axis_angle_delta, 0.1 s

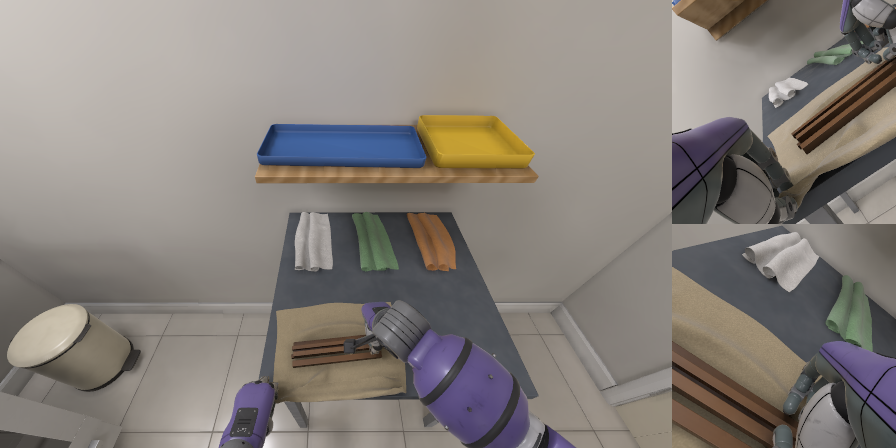R 371 -81 17, -17 -1 -99, 98 9 -17, 5, tips 17 32 107, 18 61 108, 7 43 74, -10 40 66. L 246 129 19, 27 0 -96, -96 0 -27, 0, tips 16 -44 122, 20 -57 125, 4 -55 124, -13 -52 122. Base. Head 0 45. Camera 131 0 631, 71 0 -70, 0 -100 0

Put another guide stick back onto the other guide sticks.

right position: -0.1 -0.1 0.7; gripper: 0.5; thumb: 0.0 0.0 0.0; index: 0.0 0.1 0.0; middle: 0.0 0.0 0.1; ring: 0.0 0.0 0.0
left thumb: 0.1 -0.7 -0.3; index: 0.0 0.7 -0.2; middle: 0.0 0.1 -0.1; ring: 0.0 0.0 0.0
base: 0.0 0.0 0.0
